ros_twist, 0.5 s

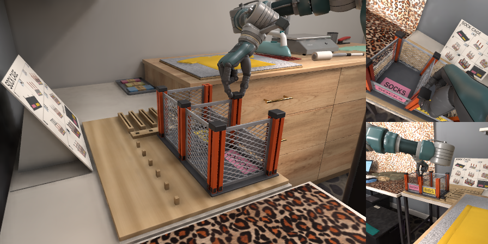R 506 -160 186, 3 18 -98, 99 -13 0, 11, tips 15 29 124, 15 65 125, 7 45 63, -10 43 56, -22 42 51. Base. Camera 1011 380 401, -48 -79 -39, -85 52 -1

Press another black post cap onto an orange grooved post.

twist: {linear: {x: -0.001, y: 0.001, z: -0.006}, angular: {x: 0.00, y: -0.01, z: 0.00}}
gripper: {position: 0.000}
thumb: {thumb_x: 0.000, thumb_y: 0.000, thumb_z: 0.000}
index: {index_x: 0.000, index_y: 0.000, index_z: 0.000}
middle: {middle_x: 0.000, middle_y: 0.000, middle_z: 0.000}
ring: {ring_x: 0.000, ring_y: 0.000, ring_z: 0.000}
little: {little_x: 0.000, little_y: 0.000, little_z: 0.000}
cmd_vel: {linear: {x: 0.000, y: 0.000}, angular: {z: 0.000}}
